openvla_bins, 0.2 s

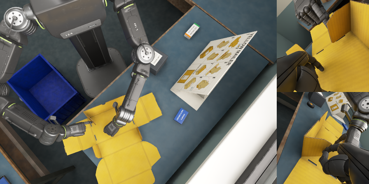R -297 187 975, -3 24 97, 96 -27 9, 0, tips 27 66 79, 23 92 102, 4 34 53, -9 31 49, -19 31 45. L -147 199 1012, -1 27 96, 79 -59 17, 32, tips 12 -9 105, 13 -71 106, 5 -37 63, -8 -34 55, -18 -33 50. Base. Camera 1045, 1 -26 -96

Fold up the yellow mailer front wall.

147 137 122 127 132 127 0 128 128 128 128 128 128 128 128 128 128 128 128 128 128 128 130 125 113 124 129 130 109 129 128 127 128 128 128 128 128 128 128 128 128 128 128 128 128 128 128
